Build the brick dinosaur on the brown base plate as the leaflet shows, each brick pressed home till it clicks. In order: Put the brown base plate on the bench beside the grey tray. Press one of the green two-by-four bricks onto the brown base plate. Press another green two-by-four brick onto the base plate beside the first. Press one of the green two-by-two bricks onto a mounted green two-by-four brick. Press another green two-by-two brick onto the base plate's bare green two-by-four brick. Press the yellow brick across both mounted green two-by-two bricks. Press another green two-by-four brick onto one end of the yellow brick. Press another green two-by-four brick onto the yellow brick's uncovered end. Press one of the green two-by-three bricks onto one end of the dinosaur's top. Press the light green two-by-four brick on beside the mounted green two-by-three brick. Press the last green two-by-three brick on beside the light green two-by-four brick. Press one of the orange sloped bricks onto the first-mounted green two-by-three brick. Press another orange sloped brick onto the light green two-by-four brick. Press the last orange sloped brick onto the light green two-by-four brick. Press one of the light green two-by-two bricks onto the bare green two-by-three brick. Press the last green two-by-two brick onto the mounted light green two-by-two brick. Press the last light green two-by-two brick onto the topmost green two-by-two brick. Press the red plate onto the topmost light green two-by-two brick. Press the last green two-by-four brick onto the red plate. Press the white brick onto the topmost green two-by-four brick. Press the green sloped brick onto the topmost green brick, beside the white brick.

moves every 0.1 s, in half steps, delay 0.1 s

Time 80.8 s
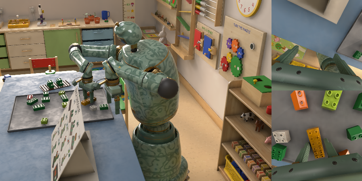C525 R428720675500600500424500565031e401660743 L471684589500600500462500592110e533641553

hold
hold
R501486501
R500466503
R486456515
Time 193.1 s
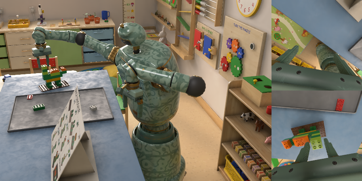C525 R349685732500600502414501449045e407647770 L494684579500600500443500582110e563641557

R492466482500504500500
R486474465500508500500
R475484441500512500500
R468494423500516500500
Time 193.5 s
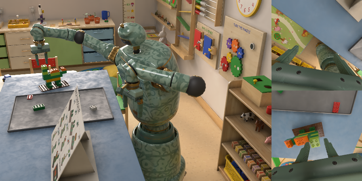C525 R347679727500600502412501452045e404642762 L494684579500600500443500582110e563641557

R468518426500516500500
R474542440499516501500
R477564448499516501500
R477576448499518501500
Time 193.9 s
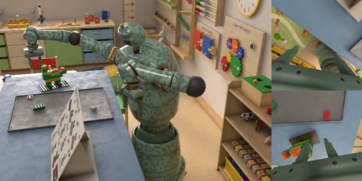C525 R340684712501600502407501463045e399645751 L494684579500600500443500582110e563641557

R476584447499518501500
R477584448499520501500
R479580453499518501500
R481574455499516501500
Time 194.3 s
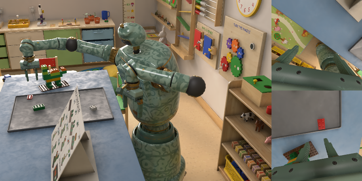C525 R336702701501600501403501475045e395653741 L494684579500600500443500582110e563641557

R485560464499512501500
R488544475499510501500
R492522488
hold
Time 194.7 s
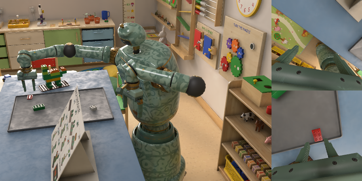C525 R333713694501600500401501484045e393658735 L494684579500600500443500582110e563641557

hold
hold
hold
R500520503500496500500
R497538503500494500500
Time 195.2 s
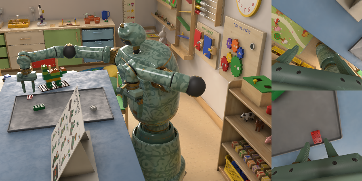C525 R332714694500600500401500484045e393659735 L494684579500600500443500582110e563641557

R497540503
R500528500500498500500
R501514501
hold
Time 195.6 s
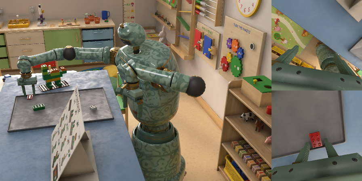C525 R332721695500600500402500481045e393662734 L494684579500600500443500582110e563641557

hold
R500498500500500500460
R500498500500500500460
R501498499500500500469
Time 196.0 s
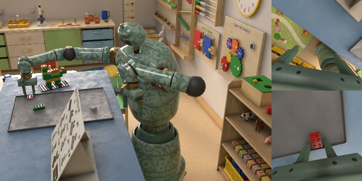C525 R332722695500600500402500481031e393662734 L494684579500600500443500582110e563641557

hold
R501496501
R503476503
R503454506500504500500
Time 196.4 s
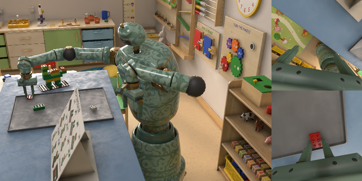C525 R332721695500600500402500481031e393661735 L494684579500600500443500582110e563641557

R508442512500516500500
R511442521500530500500
R514444526500536500500
R517444529500536500500
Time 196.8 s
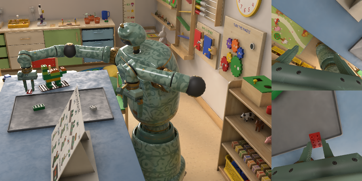C525 R333710697500600500400500495031e394656739 L494684579500600500443500582110e563641557

R518446531500536500500
R517446532499536499500
R515446533500536497500
R517446532501538499500
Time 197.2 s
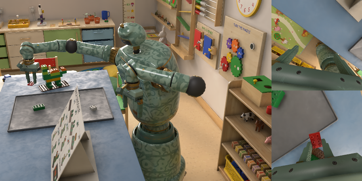C525 R337698704500600500402500521031e396651747 L494684579500600500443500582110e563641557

R518448531501538499500
R518448533500536500500
R518448533500536500500
R517448532501536499500
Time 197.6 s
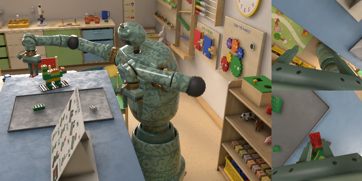C525 R340687710500600500412500547031e399647753 L494684579500600500443500582110e563641557

R517452532500534497500
R518460533501532499500
R523478543500534500500
R526494551500536500500
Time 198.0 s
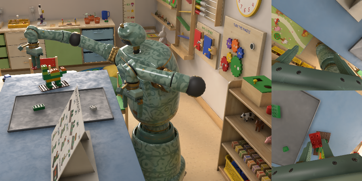C525 R343678717500600500426500567031e402644758 L494684579500600500443500582110e563641557

R526504554499534499500
R526508549501530499500
R521506539501524499500
R515506528501518499500
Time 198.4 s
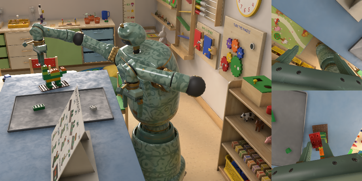C525 R348679728500600500444500583031e406647768 L494684579500600500443500582110e563641557

R508502515500510500500
R503500506500504500500
hold
hold
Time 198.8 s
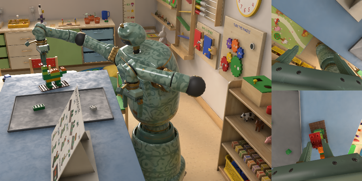C525 R350679731500600500449500586031e407648769 L494684579500600500443500582110e563641557

R496502504
R492504509501500501500
R495506509
R499506504
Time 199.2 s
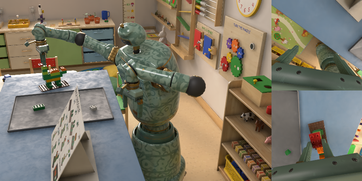C525 R349680732500600501449499586031e407648769 L494684579500600500443500582110e563641557

R503504503
R504502504
R504502501
R503502497
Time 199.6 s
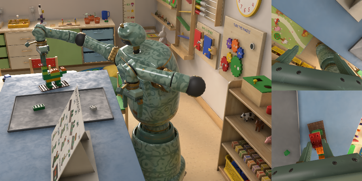C525 R349681732499600501449499586031e407649770 L494684579500600500443500582110e563641557

R500510497
R500518500
R499524501
R499530501
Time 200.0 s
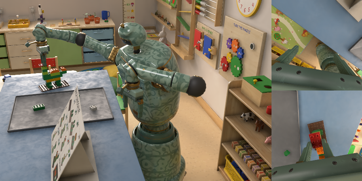C525 R349682732498600501449499586031e407649770 L495684579500600500443500582110e563641557

hold
R499518501
R500506503
R500496503
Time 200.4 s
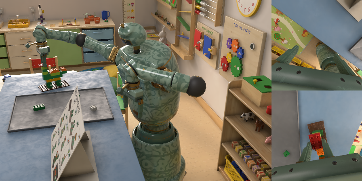C525 R349683732499600500449499586031e407650770 L495684579500600500443500582110e563641557

R499494501
hold
hold
R501498501
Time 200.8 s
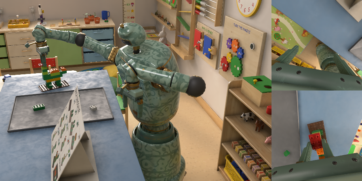C525 R349682732499600501449499586031e407649770 L494684579500600500443500582110e563641557

R501496501
R503482500
R503468494
R506466479
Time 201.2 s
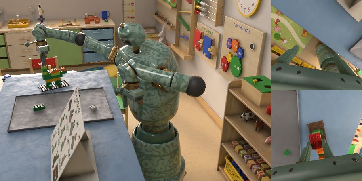C525 R349679732499600501449499586031e407648769 L494684579500600500443500582110e563641557

R513474460
R519484433
R525492414
R524502419
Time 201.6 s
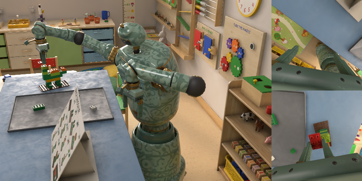C525 R352675719499600501449499586031e404645764 L494684579500600500443500582110e563641557

R519514436
R514542450
R513572454499502501500
R511588456
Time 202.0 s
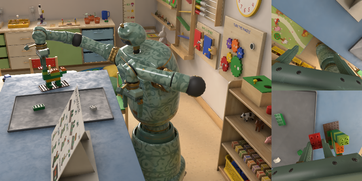C525 R356684707499600501450499586031e401649760 L494684579500600500443500582110e563641557

R513592457
R513592457
R513592457e491534489
R510586460
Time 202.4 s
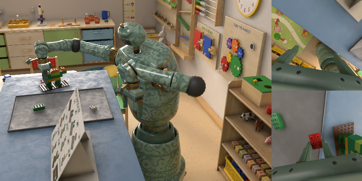C525 R358703697499600500450499587031e399657758 L494684579500600500443500582110e563641557

R510580466499500501500
R506566479
R503550491
R500534497
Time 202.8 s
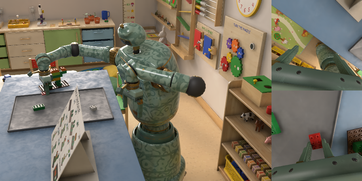C525 R360718692499600500450499587031e398663755 L494684579500600500443500582110e563641557

R500522500499500501500
R500512500
R501506501
hold
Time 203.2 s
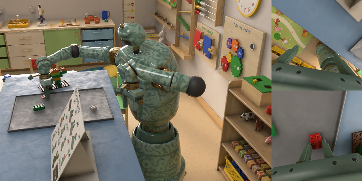C525 R360722692498600499450500586031e398665756 L494684579500600500443500582110e563641557

R501500501500500500514
hold
hold
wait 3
R500480500
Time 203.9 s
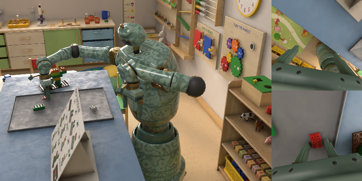C525 R360722692498600499450500587045e398665756 L494684579500600500443500582110e563641557

R500464500501500499500
R500458500500500497500
R500464500501500496500
R500478500
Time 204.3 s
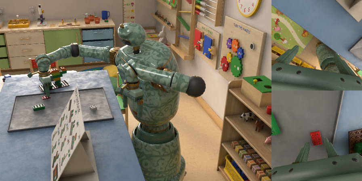C525 R360715692499600499450500587045e397662755 L494684579500600500443500582110e563641557

hold
hold
R501518501
R503536503500502500500
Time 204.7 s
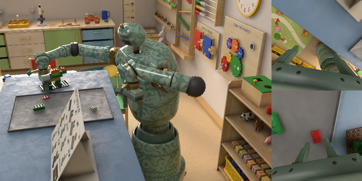C525 R360714692500600500450500587045e397662754 L494684579500600500443500582110e563641557

R502540504
R500528503
R500516500
hold
